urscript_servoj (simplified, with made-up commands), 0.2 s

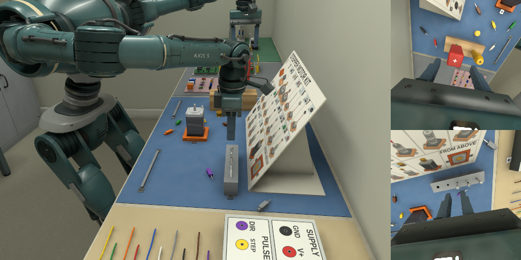R joints 93 18 -103 77 96 -80 42, 523 -73 133, -1 -1 -100, 26 -96 1, 22. L joints 100 69 -87 100 96 -101 -41, 439 375 263, 1 0 -100, -95 -30 -1, 70. Torso joints 391. Base. Camera 713 -721 516, -36 80 -48, 92 39 -5
right: servoj([1.6300, 0.3191, -1.8022, 1.3417, 1.6751, -1.3933, 0.7379])
right: rq_move(204)
left: servoj([1.7537, 1.2063, -1.5209, 1.7444, 1.6697, -1.7688, -0.7189])
left: rq_move(93)
set_torso([0.391])
set_base([0.000, 0.000, 0.0000])

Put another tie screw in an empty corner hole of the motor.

right: servoj([1.6073, 0.3192, -1.8083, 1.3285, 1.6599, -1.3763, 0.7277])
